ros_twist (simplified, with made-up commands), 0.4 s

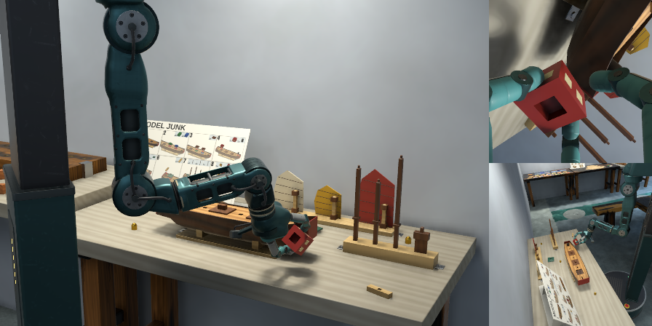R 469 32 835, 72 46 -53, 41 34 85, 51, tips 0 -37 152, 25 15 151, -31 18 152. Base. Camera -245 -1280 1377, 40 89 -24, 91 -41 0

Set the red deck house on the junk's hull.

twist: {linear: {x: -0.038, y: 0.037, z: 0.026}, angular: {x: -0.46, y: -0.08, z: 0.55}}
gripper: {position: 0.034}
thumb: {thumb_x: 0.000, thumb_y: 0.011, thumb_z: -0.002}
index: {index_x: -0.009, index_y: -0.005, index_z: -0.003}
middle: {middle_x: 0.010, middle_y: -0.005, middle_z: -0.003}
cmd_vel: {linear: {x: 0.000, y: 0.000}, angular: {z: 0.000}}
